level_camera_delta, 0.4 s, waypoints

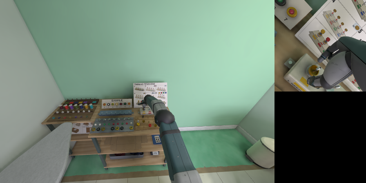R 72 694 781, 0 100 0, -12 0 99, 28, tips 15 16 124, 15 74 126, 7 44 66. Camera 764, 0 52 85, 100 0 0

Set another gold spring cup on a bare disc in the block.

R499464473500499500501t500501500i500502500m500500508
